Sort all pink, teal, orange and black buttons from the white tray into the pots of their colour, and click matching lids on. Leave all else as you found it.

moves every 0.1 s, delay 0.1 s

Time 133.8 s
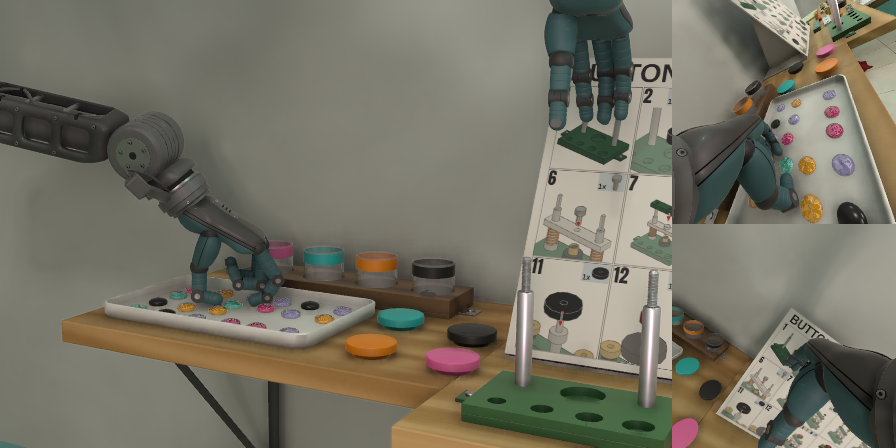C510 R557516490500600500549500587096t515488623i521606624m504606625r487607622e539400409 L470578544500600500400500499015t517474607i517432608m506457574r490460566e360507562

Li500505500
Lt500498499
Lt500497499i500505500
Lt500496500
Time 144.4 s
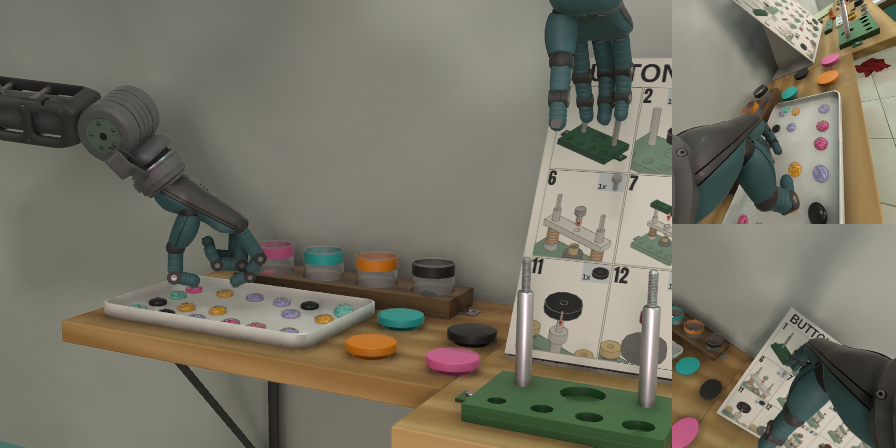C510 R557516489500600500549500587096t515488623i521606624m504606625r487607622e539400409 L465571537500600500401500486020t517478606i517428608m507457574r490459566e354508558

L500501500
hold
hold
hold
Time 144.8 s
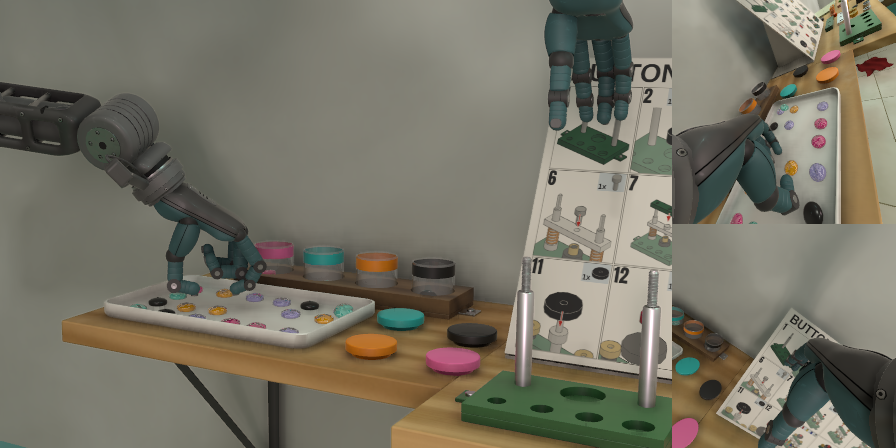C510 R557516490500600500549500587096t515488623i521606624m504606625r487607622e539400409 L465573537500600500401500485020t517478606i517428608m507457574r490459566e354509557

L503507501
L507513502
L506514501
L503510500t501495500i501505500
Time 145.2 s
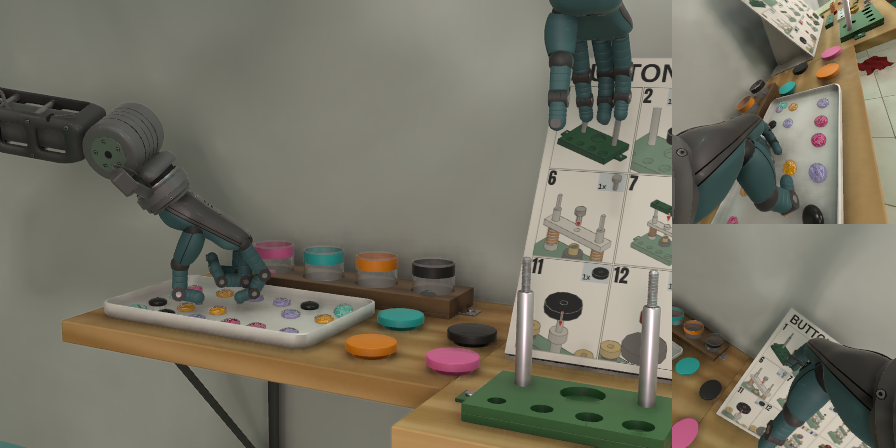C510 R557516490500600500549500587096t515488623i521606624m504606625r487607622e539400409 L466576537500600500401500485020t517478606i517428608m507457574r490459566e356510557

L499507500
L499504500t500496500i500505500
Lt500498500i500505500
Li501505500
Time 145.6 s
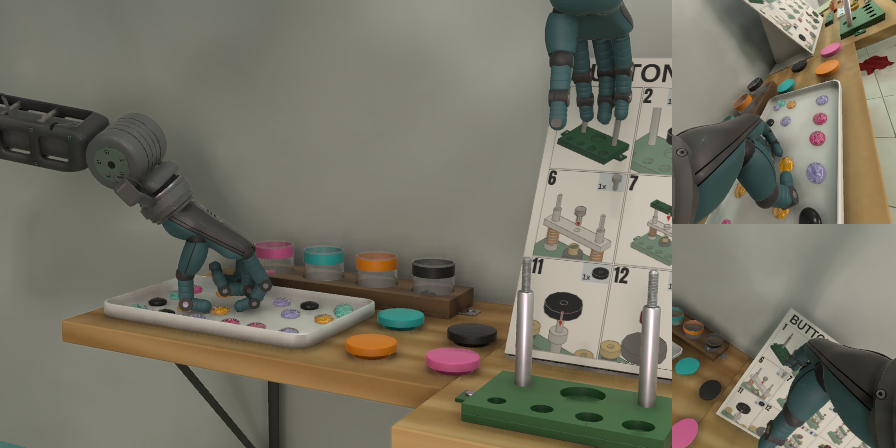C510 R557516490500600500549500587096t515488623i521606624m504606625r487607622e539400409 L467578537501600500401501485013t517473607i517433608m507457574r490459566e356510556

Lt500498500i501505500
Lt500497500i500505500
Lt500497500i500505500
Lt500500499i500501499
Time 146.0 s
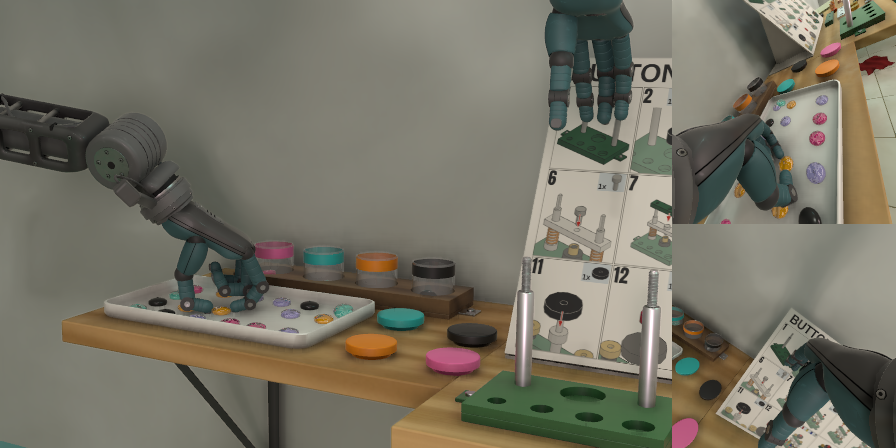C510 R557516490500600500549500587096t515488623i521606624m504606625r487607622e539400409 L467578537501600500401501485009t517471607i518438608m507457574r490459566e356511556

L499498500t500498498i500503498m500500498r500500498
L499493500m500500497r500500497
L500484500t500497499m500500497
L500479500i500501500m500500497r500500497
